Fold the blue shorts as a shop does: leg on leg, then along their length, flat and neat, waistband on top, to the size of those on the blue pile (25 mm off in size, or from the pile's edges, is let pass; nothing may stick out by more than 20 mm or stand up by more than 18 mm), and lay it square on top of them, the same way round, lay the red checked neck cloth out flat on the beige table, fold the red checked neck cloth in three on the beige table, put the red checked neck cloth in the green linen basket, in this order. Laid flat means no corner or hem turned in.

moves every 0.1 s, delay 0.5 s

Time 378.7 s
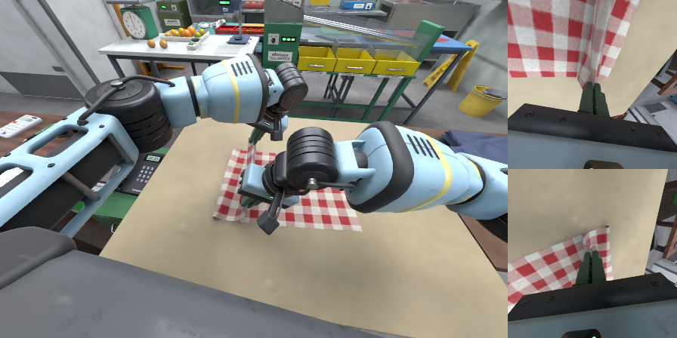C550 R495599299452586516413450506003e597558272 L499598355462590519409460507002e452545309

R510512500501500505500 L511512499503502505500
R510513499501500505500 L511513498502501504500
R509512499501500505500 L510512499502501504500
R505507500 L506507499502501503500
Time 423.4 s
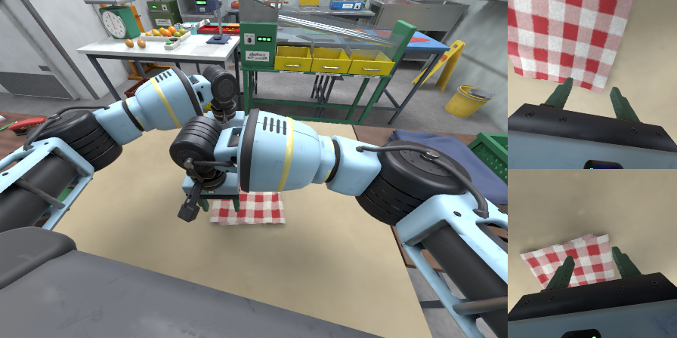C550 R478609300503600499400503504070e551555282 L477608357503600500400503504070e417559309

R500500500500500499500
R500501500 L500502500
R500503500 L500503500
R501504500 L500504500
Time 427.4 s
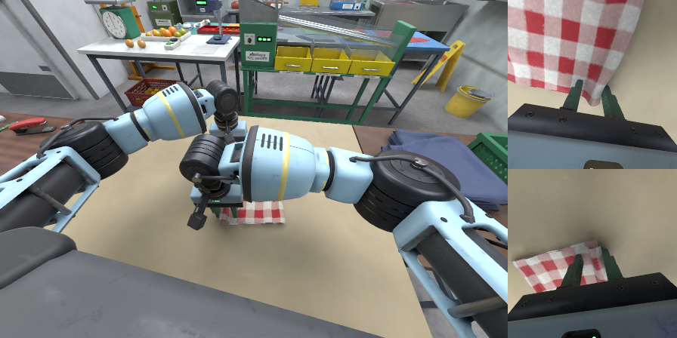C550 R481615300506600499400506504036e552558282 L481614357507600499400507504035e418562308

R507503501499500498500 L506504500500500498492
R506503500499500498494 L505504500499500499493
L503505500499500500495
hold
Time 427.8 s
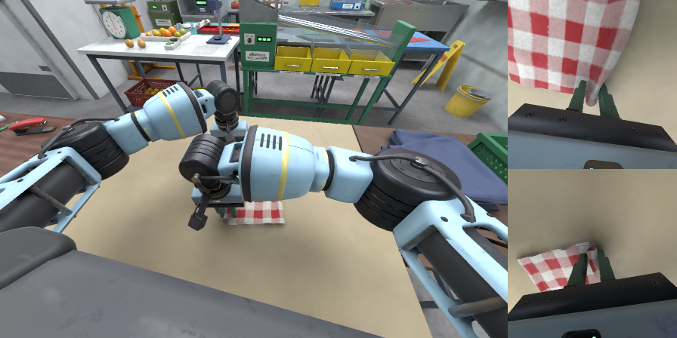C550 R483615300510600499401510504020e552557282 L482614357510599498401510504020e419563308

R502503500 L500505500500500500497
R502503500500500500494
L500505500500500500497
hold
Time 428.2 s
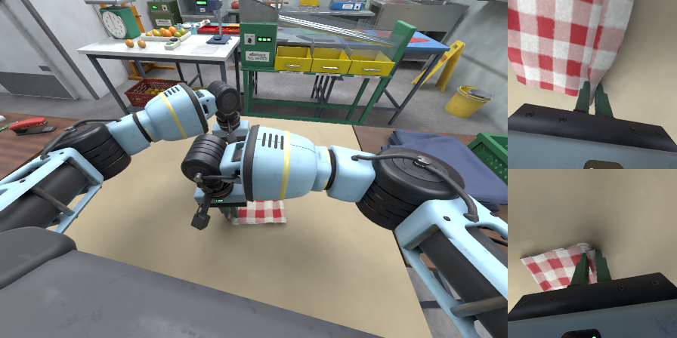C550 R485615300512599498401512504013e553557283 L484614357512599498401512504009e419563308

hold
L499505500499500501500
L499504500499500501497
R501502500
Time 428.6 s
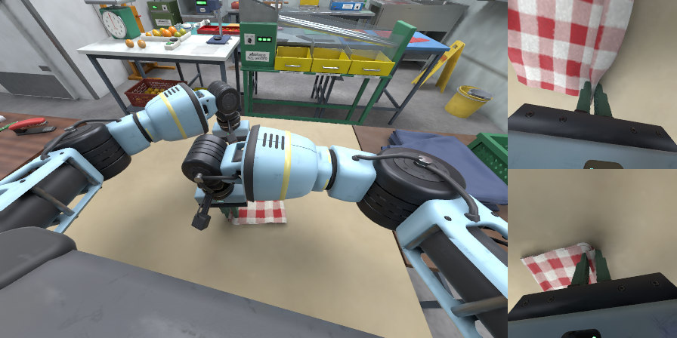C550 R485615300512599499401512504012e553557283 L484614357512599498401513504006e419563308

hold
hold
L500503500
hold
R501503500
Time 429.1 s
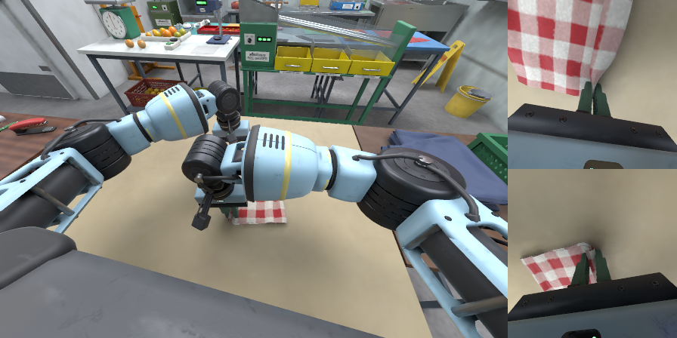C550 R485615300512599499401512504012e553557283 L484614356512599498401512504005e419563308

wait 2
R502494500 L501495501500500501500
R504485500 L503486500
R505480500500500501500 L505481500501500502500
R505480500500500502500 L505481499
R505481500 L506481500
R505482500500500501500 L505481500500500501500
R505482500500500501500 L505481500500500502500
R505481500500500501500 L506481500500500502500
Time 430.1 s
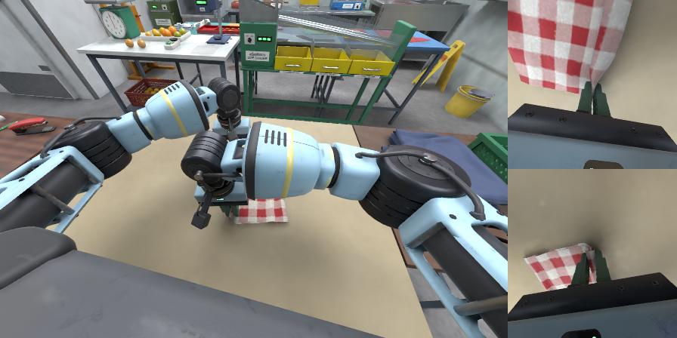C550 R486611299512599498401512504012e555554283 L485610356511599498401511504005e420561309

R506481500500500501500 L507481500
R506483500500500501500e508487500 L506483500500500501500
R503490500e505489500 L504490500
hold
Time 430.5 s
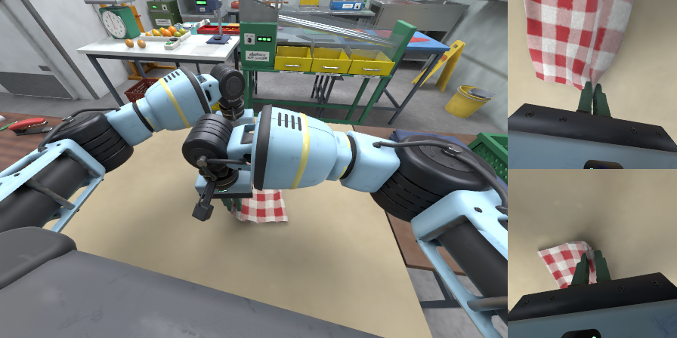C550 R488603299509600499401509504012e558550283 L487602356509600499400509504005e423557310

hold
R500500500
hold
hold
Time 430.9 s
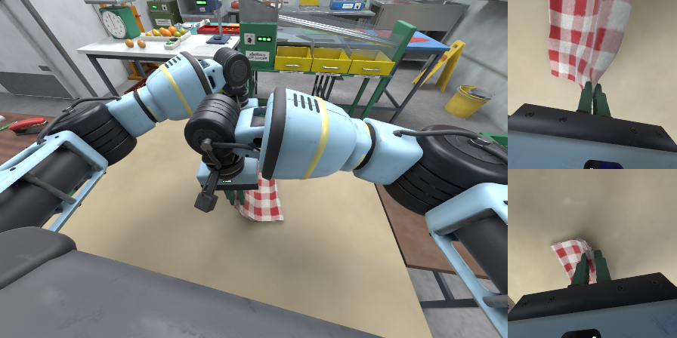C550 R490595300508600499400508504012e561545283 L490594356507600499400507504005e427553311

R503494500500500501500 L503494500500500501500
R508485501 L508485500
R512478501500499502500e512486499 L512478501501500502500
R512477501e513478498 L512476501
R510477502500500501500e512476497 L510476502e514482501
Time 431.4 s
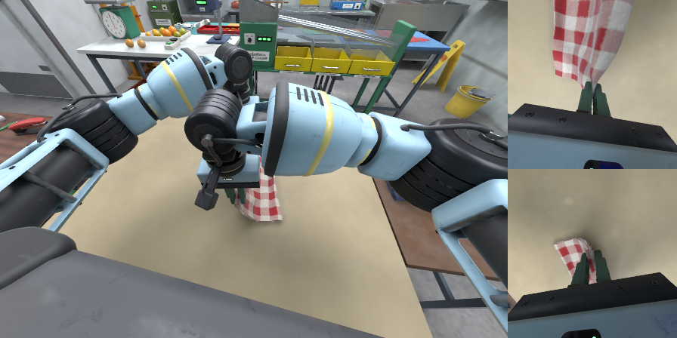C550 R490595299508600499400508504012e561545283 L490594356507600499400507504005e427553311

R507477502500500501500 L507477503500500501500
R505476503500500502500 L505476504501500502500
R504477504 L504478503
R502477504500500501500 L502476504
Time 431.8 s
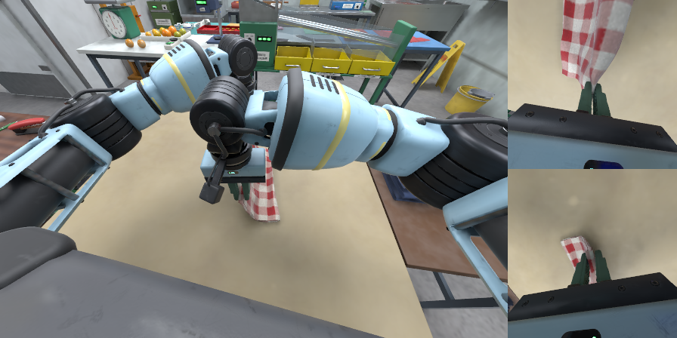C550 R494588300506600499400506503012e566539283 L494587356505600499400505504005e432549311

R500477504500500501500e500478496 L500476504500500501500
R500476504500500501500e499474495 L500476505500500502500
R500475505501500501500e499478495 L500476505
R499476506500500502500 L499477505500500502500
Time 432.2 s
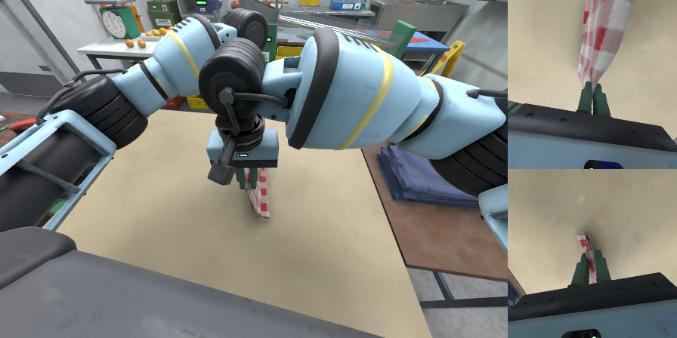C550 R497578301504600499400504504012e568533282 L497577358504600500400504504005e438542311

R498475507e495484496 L498475506
R497477506500500501500e495480494 L497476506
R495476506e492480494 L496475507501501501500
R496482505e493487496 L497481505501501502500
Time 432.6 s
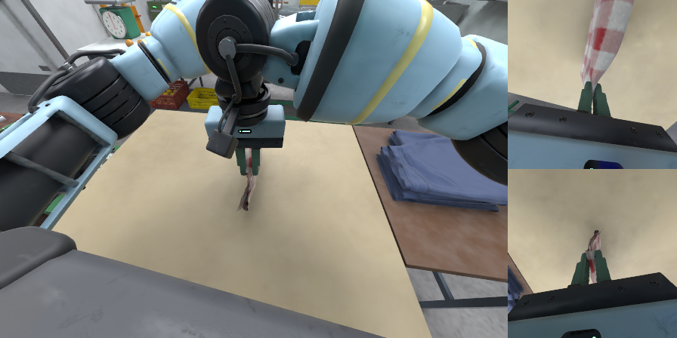C550 R497568303502600499400502504012e568524280 L497567360502600500400502504005e443535311

R498492502
R500499501
hold
L499500500
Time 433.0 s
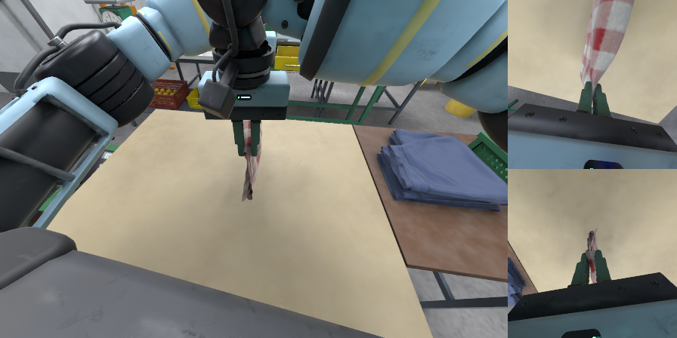C550 R496557306500600500400500504012e565516278 L496556362501600500400501504005e448527308

hold
hold
R500500500
hold
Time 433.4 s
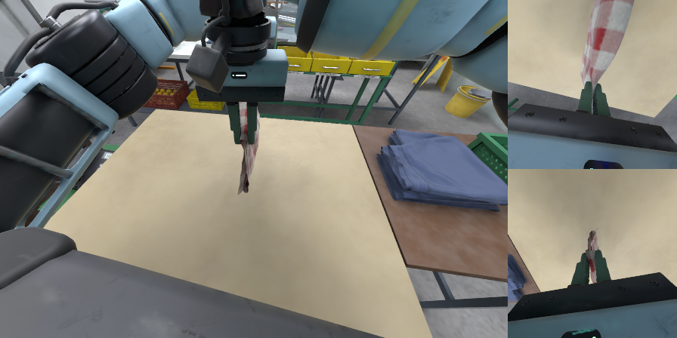C550 R496554307500600500400500504012e564515277 L496553363499600501400499505005e450525308

hold
hold
hold
hold
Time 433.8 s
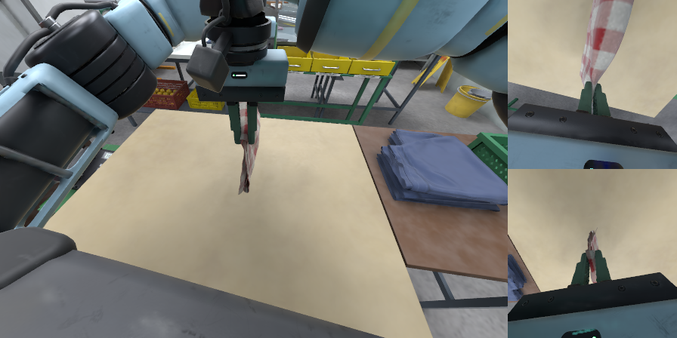C550 R496554307500600500400500504012e564515277 L495553363499600501400499505005e450525308

hold
hold
hold
hold
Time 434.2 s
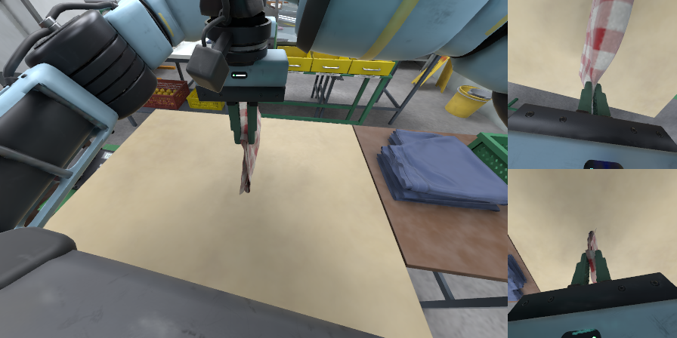C550 R496554307500600500400500504012e564515277 L495553363499600501400499505005e450525308

hold
hold
hold
R498491499501501500500 L498491500503500499500
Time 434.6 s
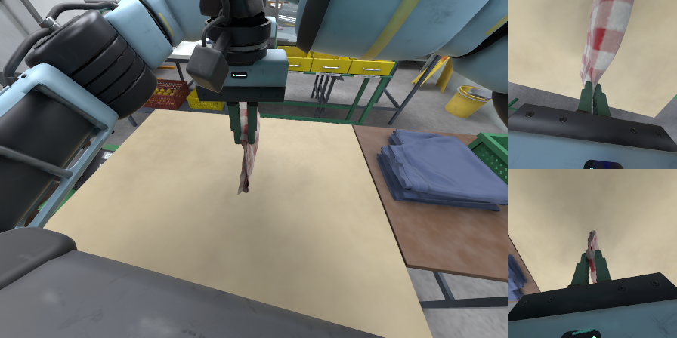C550 R496554307500600500400500504012e564515277 L495553363499600501400499505005e450525308

R497483498502501500500 L497482499507499498500e482491501
R496479498503500500500 L495478499509499498500e477487499
R496481498503500500500 L495481498508500498500e480488499
R498489499 L498489499505500499500
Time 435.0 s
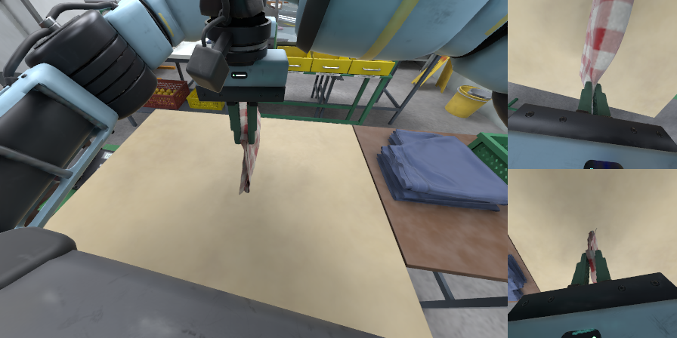C550 R496554307500600500400500504012e564515277 L495553363499600501400499505005e450525308

hold
R500499500 L501500501
L500500501
hold
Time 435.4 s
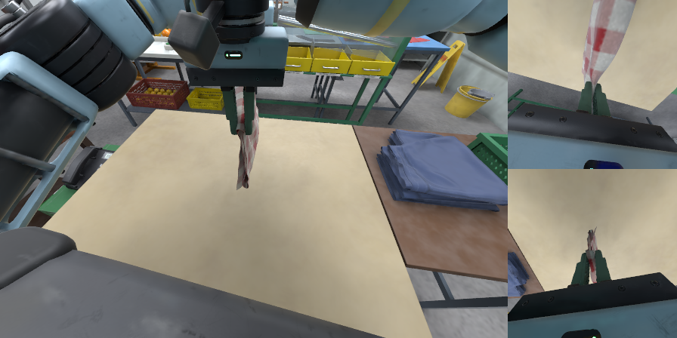C550 R494546306500600504400500504012e563511276 L494545363502599512400502504005e442521308

hold
hold
B499498500
B496494499
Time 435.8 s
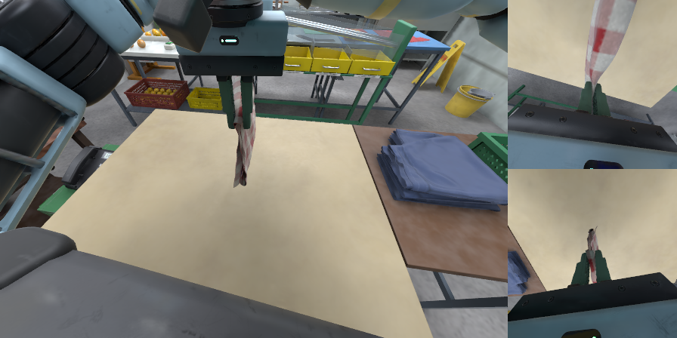C550 R494545306500600504400500504012e562510275 L494544363502599513400502504005e441520307

B490488499
B483481498
B478474497
B474470496
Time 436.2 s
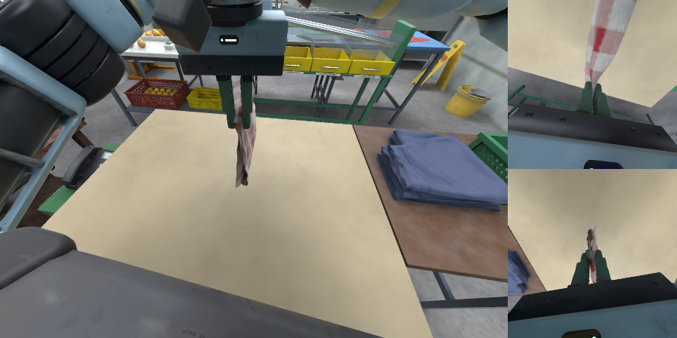C550 R494545306500600504400500504012e562510275 L494544363502599513400502504005e441520307

B472467496
B472467496
B473469496
B476473497
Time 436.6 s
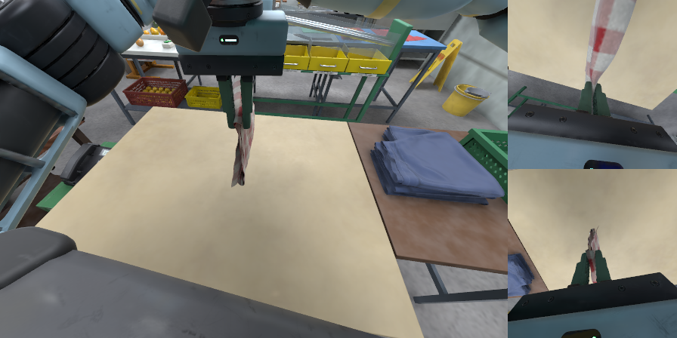C550 R494545306500600504400500505012e562510275 L494544363503599513400502504005e441520307

B481478497
B487485498
B494492499
hold
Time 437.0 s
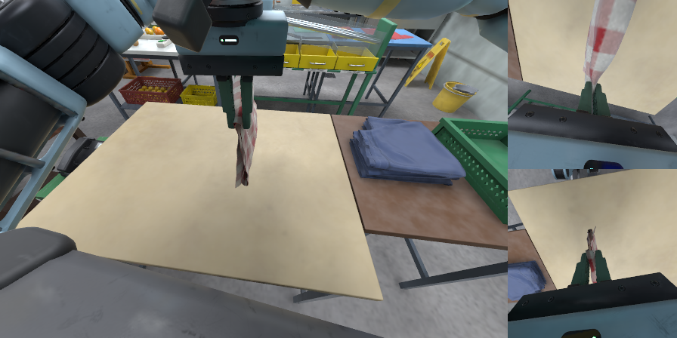C550 R494545306500600504400500504012e562510275 L494544363502599513400502504005e441520308

B501497500
B501493499
B501489499
B502485499
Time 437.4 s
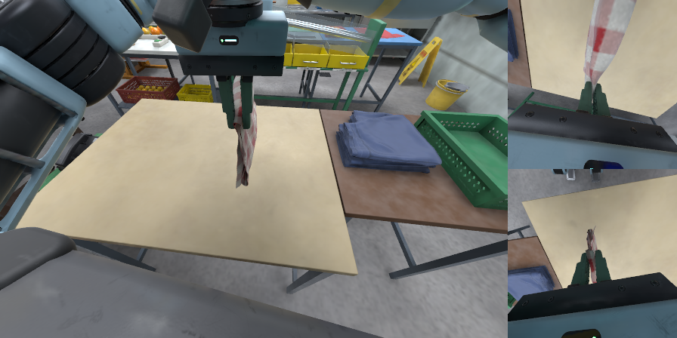C550 R494545306500600504400500504012e562510276 L493544363502599514400502504005e440520308

B502481499
B503478498
R501500500 B503476498
B503473498
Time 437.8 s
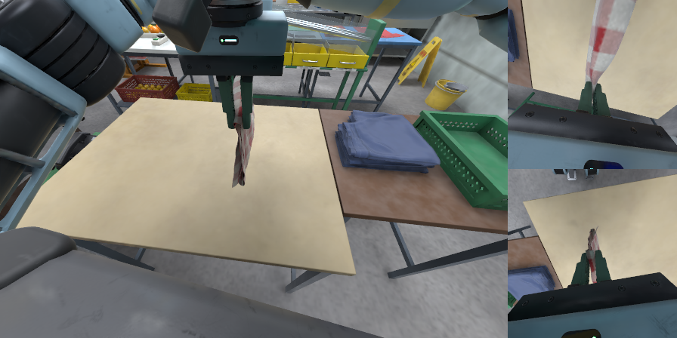C550 R494545306500600504400500504012e562510275 L494544363503599513400502504005e441520308

B504470498
B504468497
B504466497
B505464497
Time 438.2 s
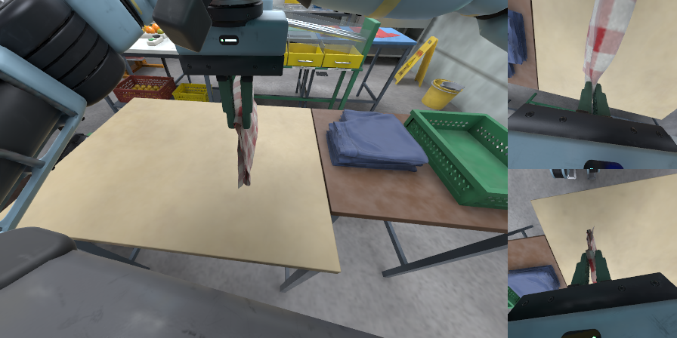C550 R494545306500600504400500504012e562510275 L494544363502599513400502504005e441520308

B505463497
B505462497
B505461497
B505461497
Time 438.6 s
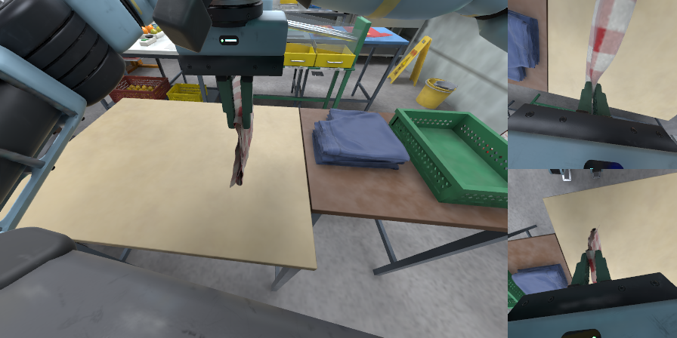C550 R494545306500600504400500504012e562510275 L494544363502599513400502504005e441520307

B505461497
B505460497
B505461497
B505462497
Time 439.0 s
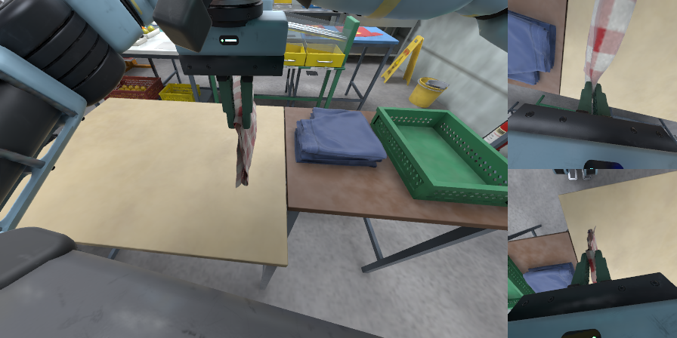C550 R494545306500600504400500504012e562510275 L494544363502599513400502504005e441520307

B505464497
B505466497
B504468497
B504471498
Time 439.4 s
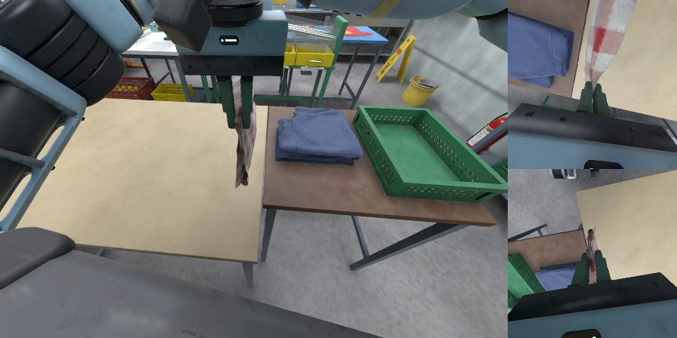C550 R494545306500600504400500504012e562510275 L494544363502599513400502504005e441520308

B503473498
B503476498
B503479498
B503482498
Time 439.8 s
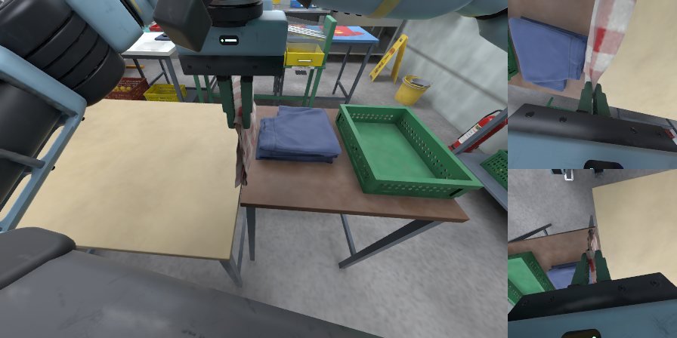C550 R494545306500600504400500504012e562510275 L494544363502599513400502504005e441520307

L499500500 B502485499
B501489499
B501493500
B501496500
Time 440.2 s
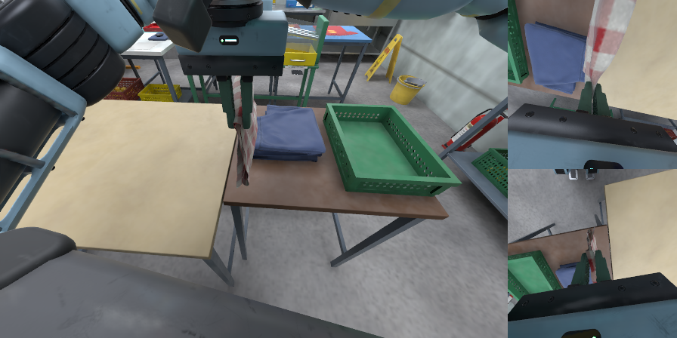C550 R494545306500600504400500504012e562510275 L494544363502599513400502504005e441520308

B501498500
B502497499
B504493499
B506488499
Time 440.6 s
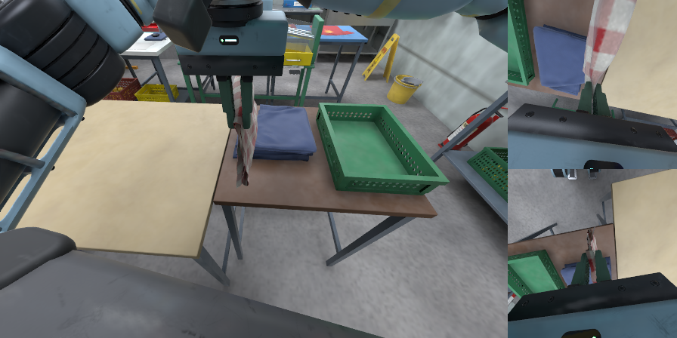C550 R494545306500600504400500504012e562510275 L494544363502599513400502504005e441520308

B508484499
B510481498
B511478497
B513476497
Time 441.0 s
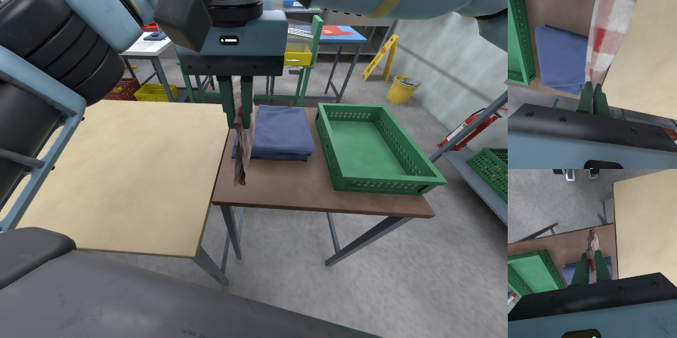C550 R494545306500600504400500504012e563510275 L494544363503599513400502504005e441520308

B515473497
B516470497
B518467497
B519465496
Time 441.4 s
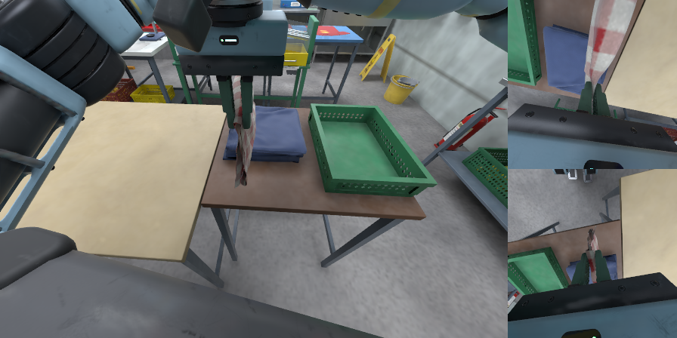C550 R494545306500600504400500504012e562510275 L494544363502599513400502504005e441520307

B519464496
B520463496
B521462496
B521461496
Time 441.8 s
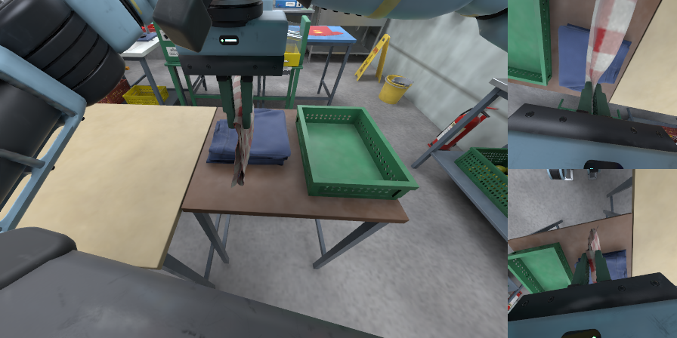C550 R494545306500600504400500505012e562510275 L494544363502599513400502504005e441520308

B521460496
B521460496
B521461496
B520462496
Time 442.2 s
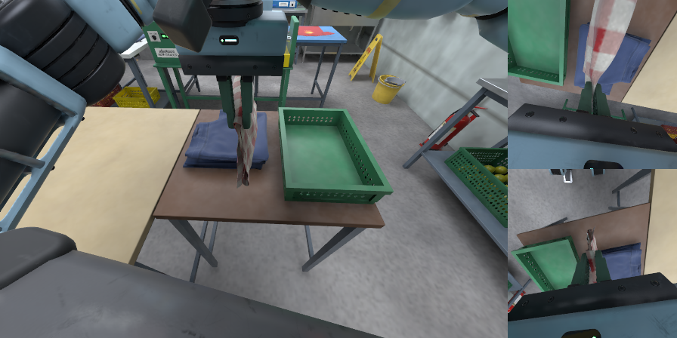C550 R494545306500600504400500504012e562510275 L494544363502599513400502504005e441520308

B520463496
B519465496
B518467496
B516469497
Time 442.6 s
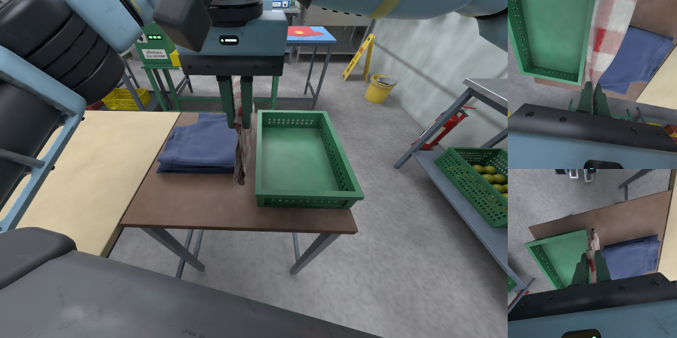C550 R494545306500600504400500504012e562510275 L494544363502599513400502504005e441520308

B515472497
B514475497
B513477497
B511480498
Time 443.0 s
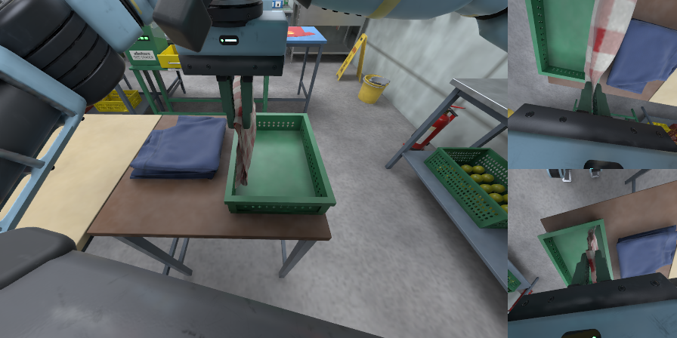C550 R494545306500600504400500504012e562510275 L494544363502599513400502504005e441520307

B508484499
B506488499
B505491499
B503495499
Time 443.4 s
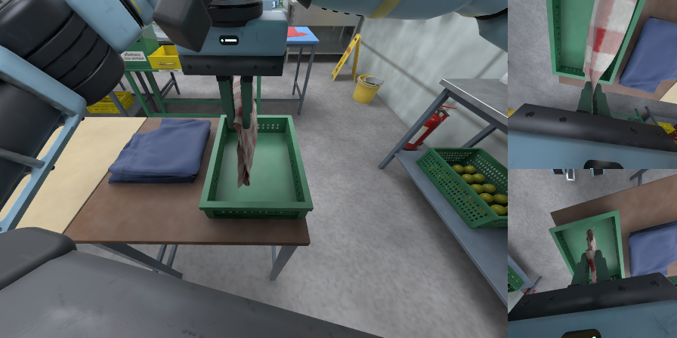C550 R494545306500600504400500504012e562510275 L494544363502599513400502504005e441520307

hold
hold
hold
hold
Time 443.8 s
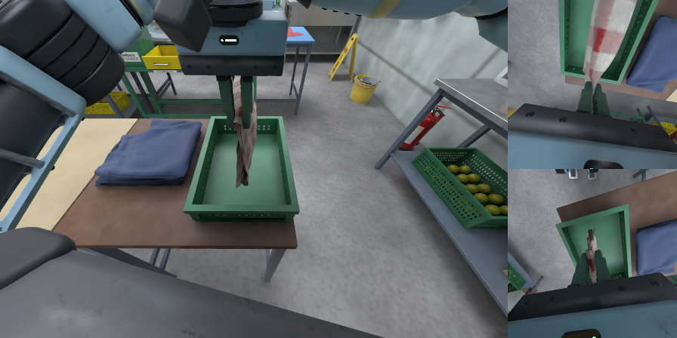C550 R494545306500600504400500504012e562510275 L494544363502599513400502504005e441520308

hold
hold
hold
hold
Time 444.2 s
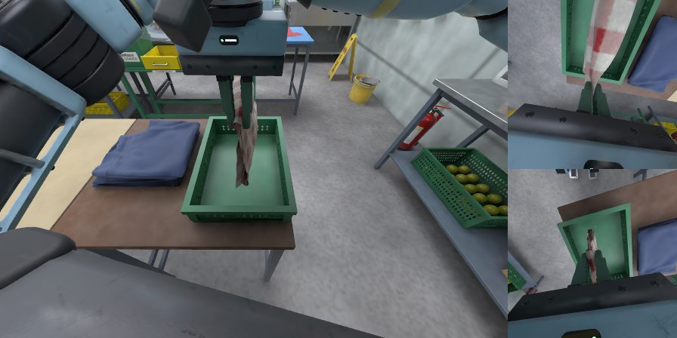C550 R494545306500600504400500504012e562510275 L494544363502599513400502504005e441520308

hold
hold
hold
hold
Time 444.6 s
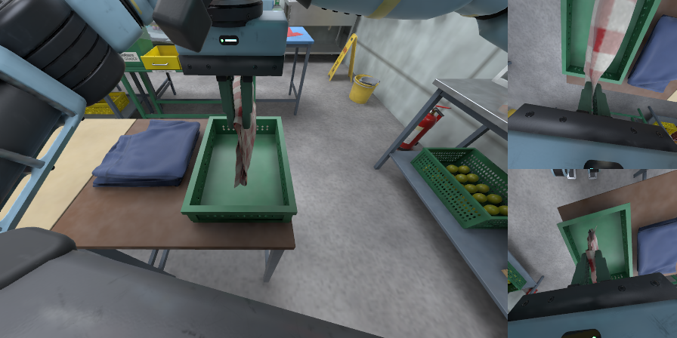C550 R494545306500600504400500504012e562510275 L494544363502599513400502504005e441520308

hold
hold
hold
hold
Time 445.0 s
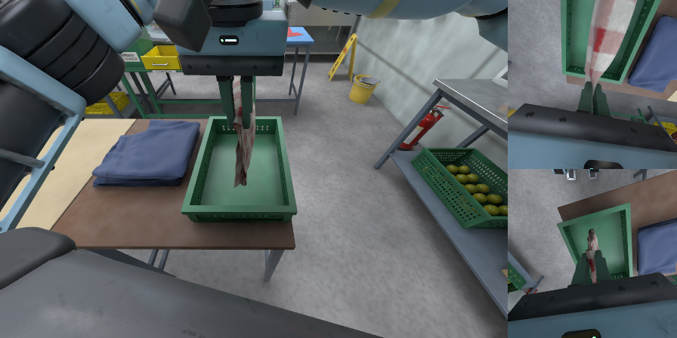C550 R494545306500600504400500504012e562510275 L494544363502599513400502504005e441520307

hold
hold
hold
hold
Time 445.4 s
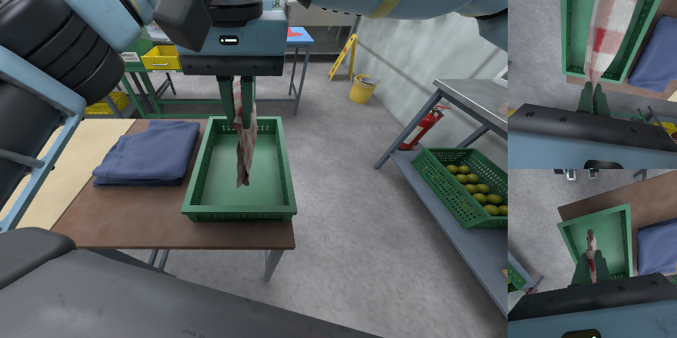C550 R494545306500600504400500504012e562510275 L494544363502599513400502504005e441520307

hold
hold
R506505501 L506505501
R512509503499500499500 L512510502500500499500
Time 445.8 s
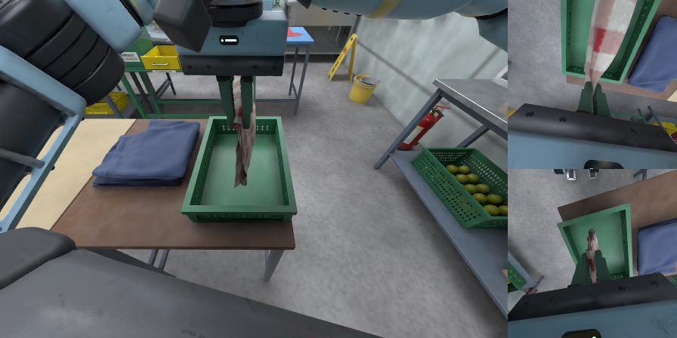C550 R494545306500600504400500504012e562510275 L494544363502599513400502504005e441520307

R515512504 L515512503
R514512503498500499500 L515511503
R514512502 L515511502501501499500
R514511501499500498500e512500498 L514512502
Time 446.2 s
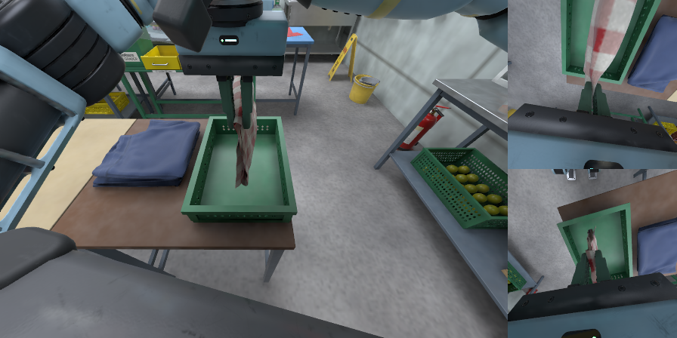C550 R495546306500600504400500504012e563510275 L495544363502599513400502504005e442521308

R515511501499500498500e513494495 L514512501500500499500
R514511501e512498497 L514512501500500499500
R514512501499500499500e513502498 L514512500500501498500
R514512500e513505499 L514512500
